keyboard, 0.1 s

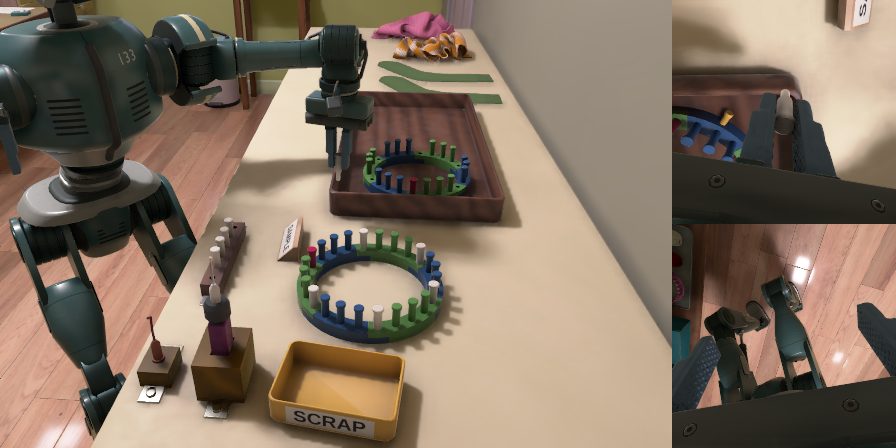R -502 327 679, 0 100 0, -91 0 -42, 110. L 4 428 934, -1 100 0, -94 -1 33, 14. Base. Camera 554, 0 52 86, 100 0 0

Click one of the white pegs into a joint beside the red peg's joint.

L> d23 w8 e2 x14
